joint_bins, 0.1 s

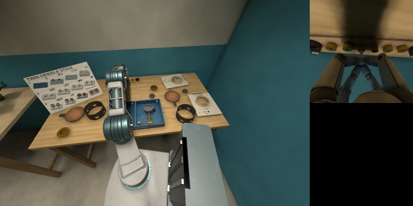R joints 56 16 59 59 -5 17 -49, 390 -790 68, 29 -64 -71, 85 -16 50, 8, tips 0 -16 156, 17 0 156, 0 11 154, -11 0 154. Torso joints 595. Base. Head -83 49. Camera -50 85 714, 9 -65 -75, -99 -13 0

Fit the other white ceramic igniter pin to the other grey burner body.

128 128 126 129 128 129 128 0 128 128 128 128 128 128 128 128 128 128 128 128 128 128 128 128 128 128
